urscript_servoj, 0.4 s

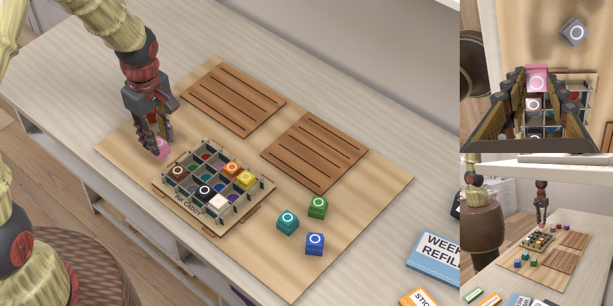R joints 11 10 43 99 1 27 -71, 501 -86 932, 1 0 -100, 86 -51 1, 29. Torso joints 305. Base. Camera -449 -526 2109, 61 18 -77, 20 -98 -7
servoj([0.1892, 0.1793, 0.7463, 1.7326, 0.0171, 0.4696, -1.2386])
rq_move(198)
set_torso([0.305])
set_base([0.000, 0.000, 0.0000])

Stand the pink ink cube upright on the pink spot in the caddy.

servoj([0.3718, 0.2454, 0.7072, 1.6466, -0.0064, 0.5354, -1.3788])
rq_move(210)
set_base([0.000, 0.000, 0.0004])
